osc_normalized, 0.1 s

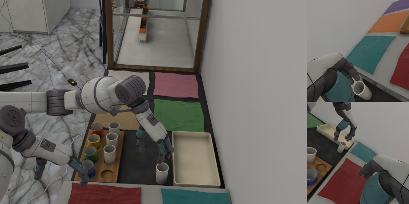R 636 -9 188, 0 0 -100, 100 0 0, 119, tips 21 -14 152, 30 130 154, 6 130 155. L 914 164 137, -1 -1 -100, -86 52 1, 63, tips 21 -16 153, 30 -100 155, 6 -100 154. Base. Camera 903 -613 927, 1 81 -58, 100 3 5

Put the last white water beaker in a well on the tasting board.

[0.000, 0.000, 0.000, 0.000, 0.000, 0.000, -1.00, 0.000, 0.000, 0.000, 0.000, 0.000, 0.000, 0.000, 0.000, 0.000, 0.070, -0.025, -0.025, -0.001, 0.002, 0.011, -0.07, 0.000, 0.000, 0.000, 0.000, 0.000, 0.000, 0.000, 0.000, 0.000, 0.000, 0.000, 0.000]
